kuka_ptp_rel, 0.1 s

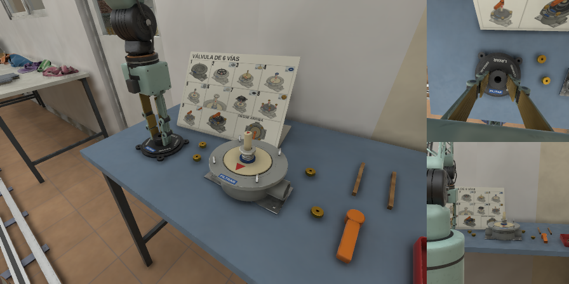R joints -5 40 127 -1 13 6, 632 54 47, 0 0 -100, 0 -100 0, 53. Torso joints 156. Base. Camera 276 -490 406, 64 55 -54, 62 -78 -6

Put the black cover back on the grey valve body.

PTP_REL {A1 0.00, A2 -1.61, A3 -0.07, A4 0.05, A5 1.64, A6 -0.05}
GRIP(45.0)
